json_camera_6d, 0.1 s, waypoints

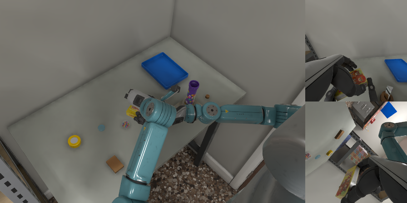R -25 26 948, -85 -45 26, -51 61 -60, 84, tips 15 -7 125, 22 97 125, 4 87 125. L -28 -2 960, 19 11 98, 88 41 -22, 56, tips 15 -20 124, 21 -96 125, 3 -85 128. Base. Camera 940, 6 -61 -79
{"right": {"position": [-0.025, 0.026, 0.948], "rotation": [-0.113, 0.646, 0.755, -0.513, 0.613, -0.601], "gripper": 0.084, "thumb": [0.015, -0.007, 0.125], "index": [0.022, 0.097, 0.125], "middle": [0.004, 0.087, 0.125]}, "left": {"position": [-0.028, -0.002, 0.960], "rotation": [0.428, -0.904, 0.024, 0.885, 0.413, -0.217], "gripper": 0.056, "thumb": [0.015, -0.020, 0.124], "index": [0.021, -0.096, 0.125], "middle": [0.003, -0.085, 0.128]}, "base": [0.000, 0.000, 0.000]}

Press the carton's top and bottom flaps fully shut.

{"right": {"position": [-0.027, 0.049, 0.930], "rotation": [-0.116, 0.645, 0.756, -0.500, 0.620, -0.605], "gripper": 0.069, "thumb": [0.014, 0.003, 0.127], "index": [0.021, 0.088, 0.127], "middle": [0.004, 0.087, 0.125]}, "left": {"position": [-0.033, 0.020, 0.943], "rotation": [0.430, -0.903, 0.025, 0.884, 0.414, -0.217], "gripper": 0.042, "thumb": [0.015, -0.041, 0.118], "index": [0.020, -0.096, 0.125], "middle": [0.004, -0.068, 0.125]}, "base": [0.000, 0.000, 0.000]}
